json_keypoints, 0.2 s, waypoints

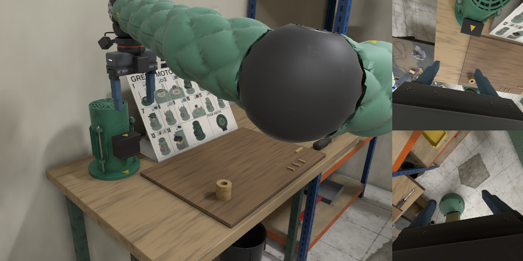R 685 -277 1133, 0 0 -100, 0 -100 0, 110. L 457 886 1065, 0 0 -100, 47 -88 0, 82. Base. Camera -302 958 1296, 89 -27 -38, -29 -96 0
{"right": {"points": [685.3, -277.0, 1253.5, 685.1, -212.1, 1133.4, 685.1, -342.1, 1133.5]}, "left": {"points": [456.3, 885.3, 1185.2, 480.5, 840.6, 1065.1, 432.9, 930.7, 1065.2]}, "base": [0.0, 0.0, 0.000]}

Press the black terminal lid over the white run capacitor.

{"right": {"points": [685.8, -276.2, 1253.3, 685.7, -211.4, 1133.2, 685.7, -341.4, 1133.4]}, "left": {"points": [448.3, 884.9, 1193.5, 472.2, 839.8, 1073.5, 424.5, 929.9, 1073.5]}, "base": [-0.1, 0.0, 0.001]}
